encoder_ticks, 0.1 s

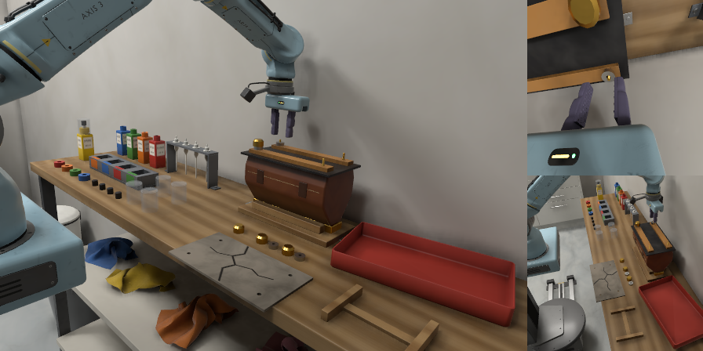R joints 7 45 0 73 -20 73 -29, 673 -72 201, 0 1 -100, -3 100 1, 33. Torso joints 541. Base. Camera -26 -654 350, 72 63 -28, 67 -74 5
2128,2560,2052,2879,1816,2881,1720,33,541,0,0,2048

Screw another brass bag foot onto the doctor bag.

2153,2506,2081,2940,1796,2874,1615,33,541,0,0,2048
